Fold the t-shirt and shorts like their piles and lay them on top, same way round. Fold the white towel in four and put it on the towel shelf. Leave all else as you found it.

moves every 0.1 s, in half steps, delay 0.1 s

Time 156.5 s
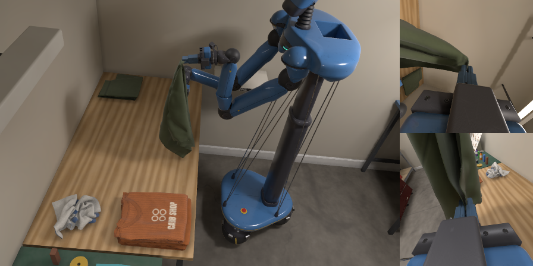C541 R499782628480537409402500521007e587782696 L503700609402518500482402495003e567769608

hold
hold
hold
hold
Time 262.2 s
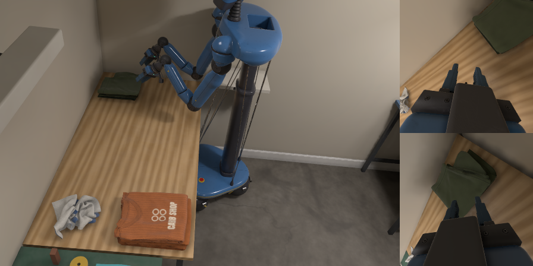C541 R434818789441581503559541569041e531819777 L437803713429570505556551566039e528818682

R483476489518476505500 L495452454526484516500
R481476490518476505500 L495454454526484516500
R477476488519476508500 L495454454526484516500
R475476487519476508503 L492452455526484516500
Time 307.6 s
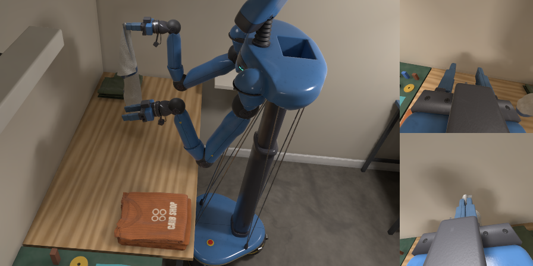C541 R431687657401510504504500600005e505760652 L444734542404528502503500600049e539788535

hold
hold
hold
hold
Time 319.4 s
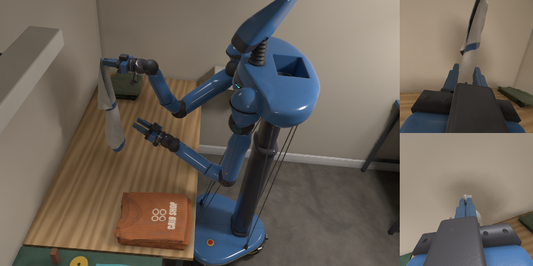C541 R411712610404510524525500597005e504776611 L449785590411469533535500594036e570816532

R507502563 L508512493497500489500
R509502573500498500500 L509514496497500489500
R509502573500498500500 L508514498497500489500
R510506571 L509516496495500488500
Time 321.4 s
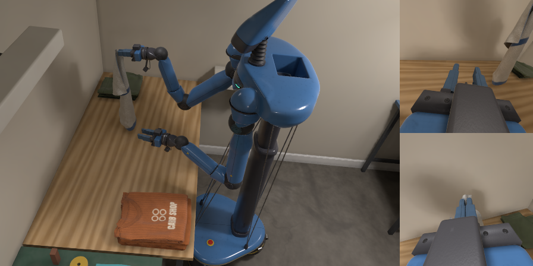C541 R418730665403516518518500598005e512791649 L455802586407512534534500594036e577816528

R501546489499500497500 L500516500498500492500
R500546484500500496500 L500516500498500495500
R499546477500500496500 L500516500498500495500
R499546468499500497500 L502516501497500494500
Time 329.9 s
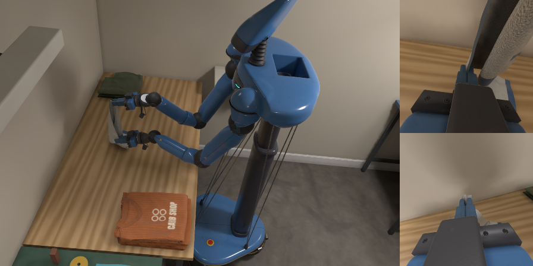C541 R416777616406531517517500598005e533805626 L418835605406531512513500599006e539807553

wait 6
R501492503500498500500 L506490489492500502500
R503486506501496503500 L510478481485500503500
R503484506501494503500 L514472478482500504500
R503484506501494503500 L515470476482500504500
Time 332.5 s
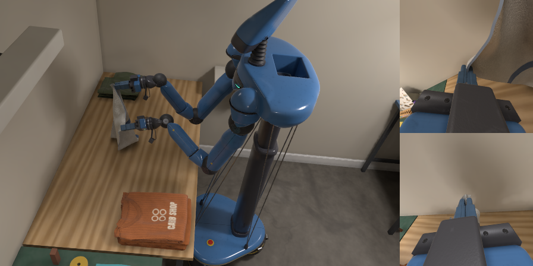C541 R419756624402520491491500600005e529804634 L432788581403520489508574566003e549812547

R504472509500490504500 L513432484473496499500
R503474511500492504500 L513434484471498498500
R503476511500492504500 L512434486470498500500
R504476509499490502500 L511434488472496501500
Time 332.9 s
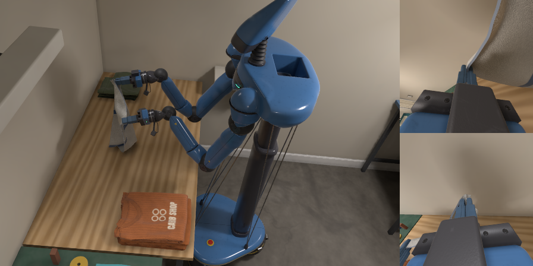C541 R419750626403517485484499599005e527803637 L435774577403518483508587549003e545810549

R504476509499492502500 L511434488476496499500
R504476509500494504500 L510436490476496499500
R502478508500492504500 L508436493476496499500
R502478508499492502500 L510438494477496497500
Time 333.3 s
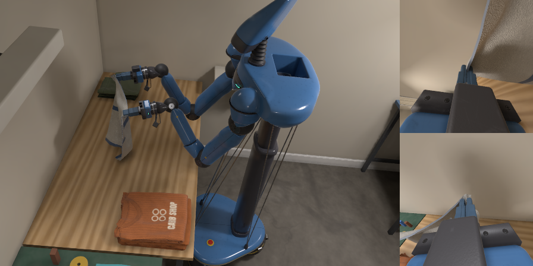C541 R420745628403514479478499598005e524801640 L437759574404515478507595532003e540808554

R502480508499492502500 L507444495477496497500
R503482506498494504500 L506450497478498499500
R503484506498496504500 L505456498482498500500
R503486504499496502500 L505460498488498498500
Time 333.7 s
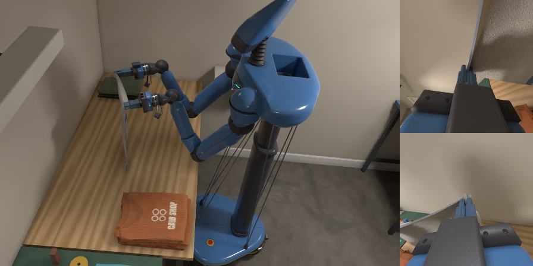C541 R421740630404512473473500596005e522799643 L439746574405512473509599514003e533803560

R503488504502496501500 L505466498489498499500
R503490504501496503500 L504468500489498499500
R500490504499496502500 L503472499489498499500
R500492504 L503478499489498499500
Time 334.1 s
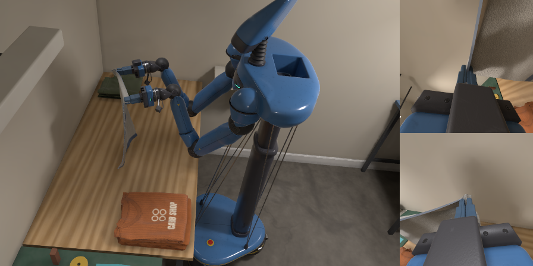C541 R421738631405511471470499595005e521799644 L439740574405511471510599507003e530800563

R501496503500498500500
L501496498
hold
hold
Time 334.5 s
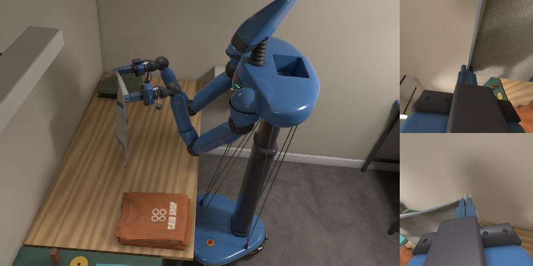C541 R421738631406511469469500595005e520798645 L439738574405511470510599504003e529799565

hold
hold
hold
L501500498498500499500
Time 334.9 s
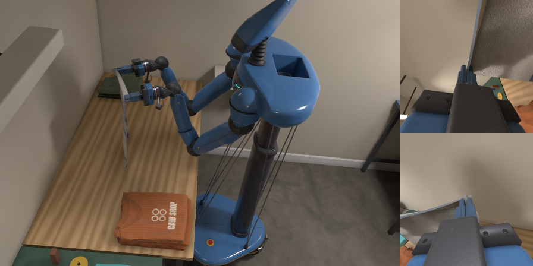C541 R421738631406511469469500595005e520798645 L439738574405511470510599504003e529799565

hold
hold
hold
L500498500
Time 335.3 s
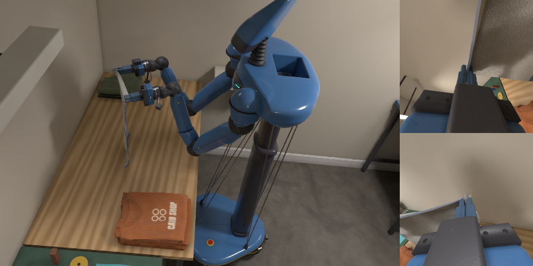C541 R421738631406511469469500595005e520798645 L439738573405511470511599503003e529799565

hold
hold
hold
hold
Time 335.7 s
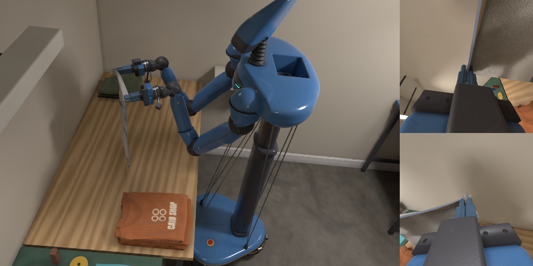C541 R421738631406511469469500595005e520798645 L439738574405511470511599503003e529798565

hold
hold
hold
hold
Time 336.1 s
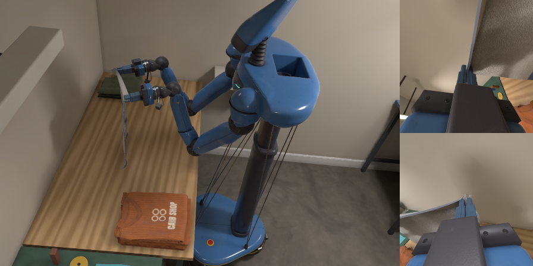C541 R421738631406511469469500595005e520798645 L439738573405511470511599503003e529798565

hold
hold
hold
hold
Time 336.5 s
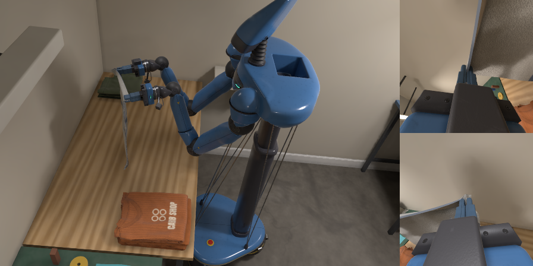C541 R421738631406511469469500595005e520798645 L439738573405511470511599503003e529798565

hold
hold
hold
hold
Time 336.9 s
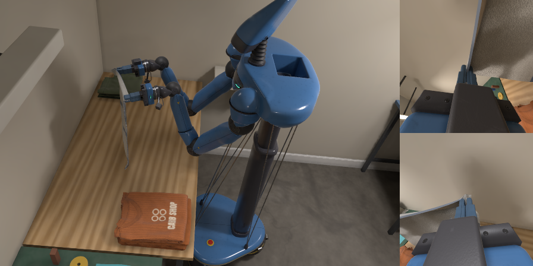C541 R421738631406511469469500595005e520798645 L439738574405511470511599503003e529798565

hold
hold
hold
hold
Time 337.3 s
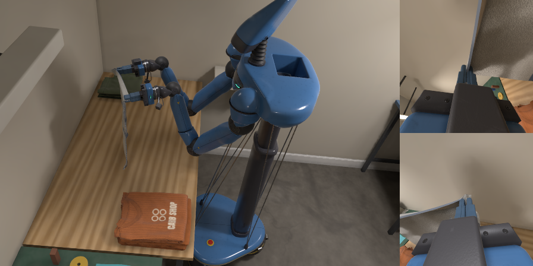C541 R421738631406511469469500595005e520798645 L439738573405511470511599503003e529798565

hold
hold
hold
hold
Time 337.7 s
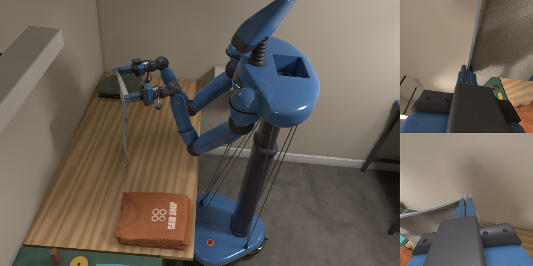C541 R421738631406511469469500595005e520798645 L439738574405511470511599503003e529798565

hold
hold
hold
hold
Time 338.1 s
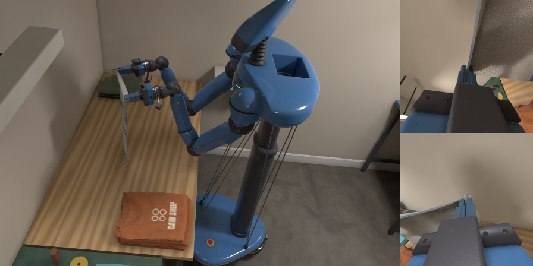C541 R421738631406511469469500595005e520798645 L439738574405511470511599503003e529798565

hold
hold
hold
hold
R481500492 L481500492
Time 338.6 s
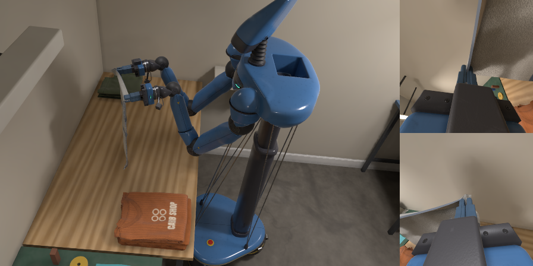C541 R421738631406511469469500595005e520798645 L439738574405511470511599503003e529798565

R460500486499500502500 L460500486499500502500
R452500484 L452500484
R453500486 L454500485499500502500
R457498486 L457498486
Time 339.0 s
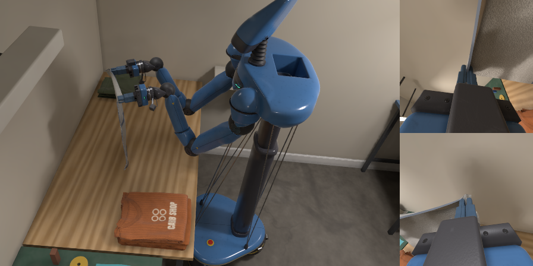C541 R413738628406510469469500595005e517796644 L431738571405510470510599503003e526797563

R464498487501502503500 L462498487
R465498488 L465498486499500502500
R464500490499500502500 L464498487
R461502488 L462500487
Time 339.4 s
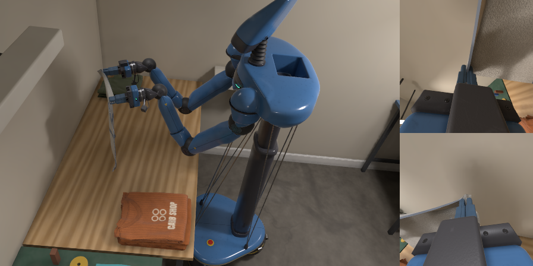C541 R404738626405509469469499595005e513792642 L422738568405509470509600503003e521795561

R461506488 L462506487
R469512490 L465510488
R479514493 L475512491
R492518498501500498500 L493516496
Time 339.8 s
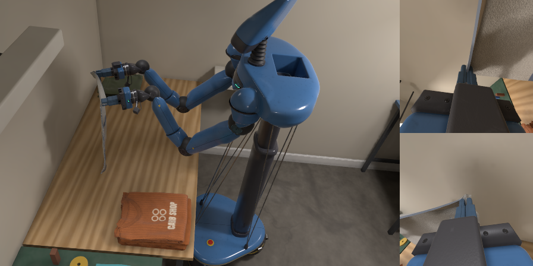C541 R396740623405509469469500595005e510789640 L414740565405509470509600503003e518793559

R505522503502500496500 L506522501499500497500
R513528505502502496500 L513528505500500496500
R517530507502502496500 L516532504502500496500
R523532508501500494500 L524532506503500495500
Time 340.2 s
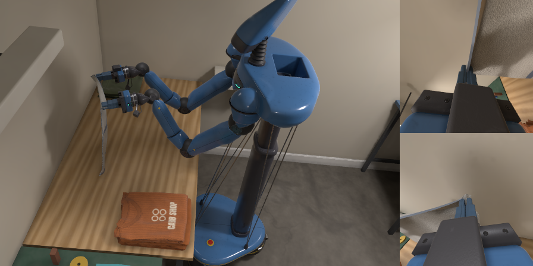C541 R397745623405511470469500595005e512791640 L415746566405512470511599503003e520795558

R530532511501500494500 L531532510501500494500
R538534513503500495500 L539532512501498494500
R544534515504500493500 L544534515502498492500
R546534515502500492500 L545534513502502492500
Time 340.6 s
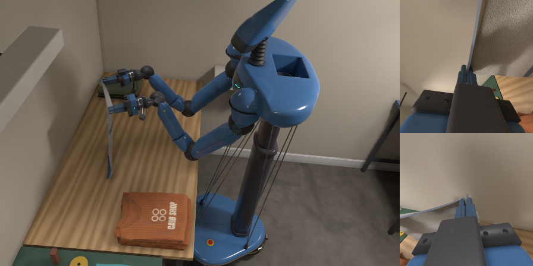C541 R405754626406517470469499595005e520798641 L424754569406517470516599506003e527801557

R544536515502500492500 L545536513500504491500
R543536514502500492500 L544538512500506491500
R544536515503500490500 L544538512503506490500
R544538515505500491500 L545536513503504490500
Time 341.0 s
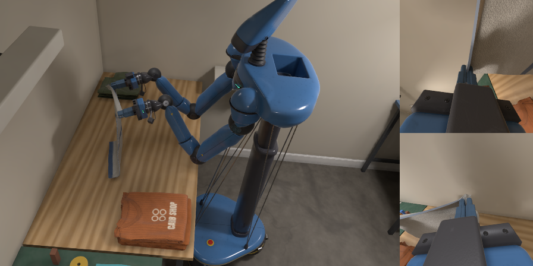C541 R415762629408524470469500595005e528803643 L434763571406524474523597506003e535805555

R544538515504500493500 L544536515503504490500
R546538515502500492500 L544538515503506490500
R546538515503500490500 L544540515502506492500
R544540515505500491500 L545540513502504492500
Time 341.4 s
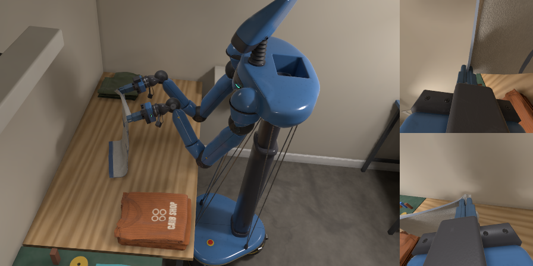C541 R425771633409530471469500595005e537808643 L444771575407530479529595507003e544809552

R542540515505500491500 L544540512501504489500
R543540516503500490500 L543540514501504489500
R544540515502500492500 L543540514503504490500
R544540515502500492500 L544540512503504490500
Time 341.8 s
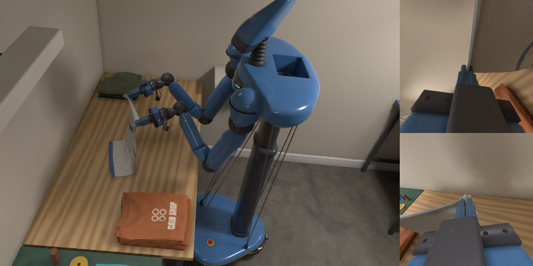C541 R435780636412537471469500595005e546812644 L453780578409537482536593507003e551812549

R543540514503500490500 L543540514500504491500
R541540513505500491500 L543540514500504491500
R540540514505500491500 L542540511501504489500
R540540514503500490500 L541540513501504489500
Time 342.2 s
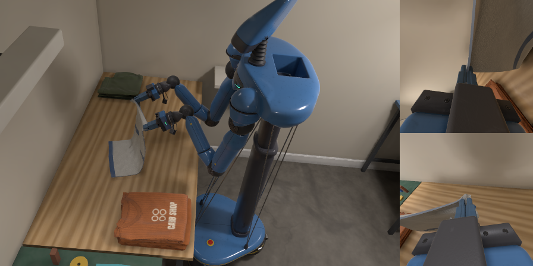C541 R443788638414543472469499595005e553814643 L462788581411542485542591507003e557814546

R540542514502500492500 L541540513501504489500
R542542515504500493500 L541540513503504490500
R543540514505502491500 L541540513502504492500
R541540513503502490500 L540540510500504491500
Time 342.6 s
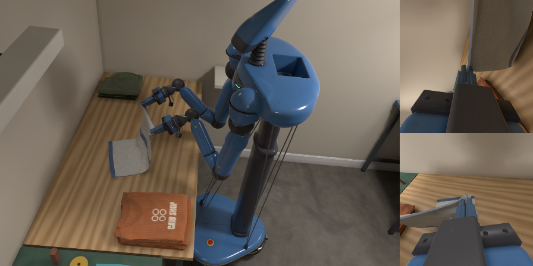C541 R453799642417550473469500595005e565816641 L472798584414549489549587506003e564816540

R536538513503500490500 L537540511501506489500
R532536512505500491500 L533538511501506489500
R530536511504500493500 L531534510500504491500
R527532510502500492500 L528530508500502491500
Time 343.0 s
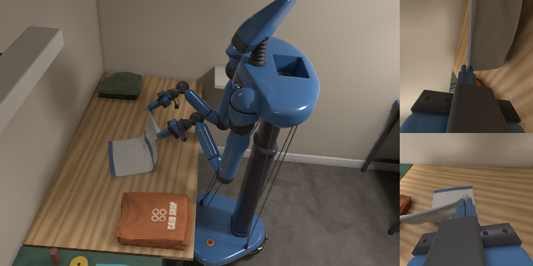C541 R460806644420555475469499595005e571816640 L479806586416554492554584505003e568816536

R525526509502500492500 L526528507500502491500
R522524510504500493500 L521526507500502491500
R517520507503500495500 L518522505499502493500
R509512505 L510512503500502496500
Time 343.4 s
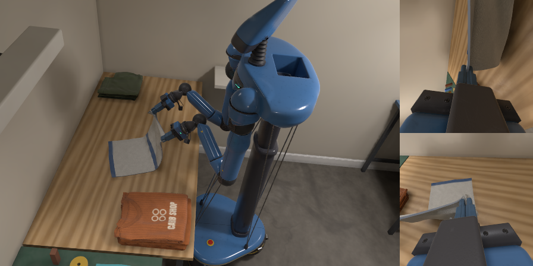C541 R466812646424560475469500595005e577816638 L485812588420560494559580504003e570816533

hold
hold
hold
hold
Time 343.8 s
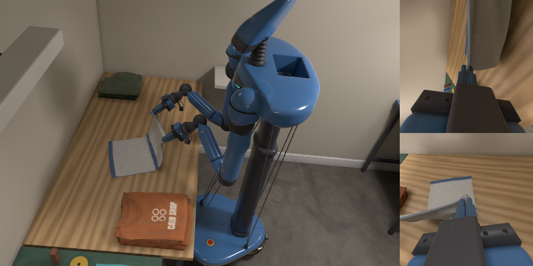C541 R466813646424560475469500595005e578816638 L485813588420560495560580504003e570816533

R500498500
hold
R486496497501500498500 L488496496501498498500
R468494492502500496500 L469494490501496494500
R455494487502500496500 L456496485500494491500
